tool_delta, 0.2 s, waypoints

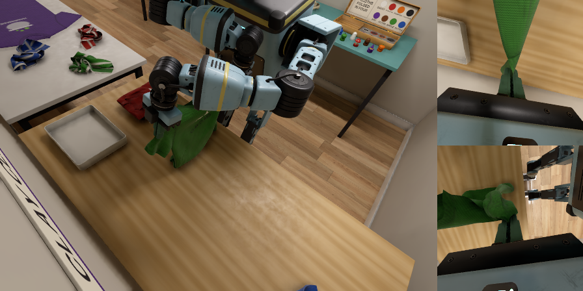R 100 550 712, -14 98 12, 61 -1 79, 4. L -130 548 472, -19 98 -3, 72 11 -69, 2. Base. Camera 844, 8 78 62, 100 -10 0

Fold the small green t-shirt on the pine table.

R478499515500500500497 L502521515502501500498 B500499500
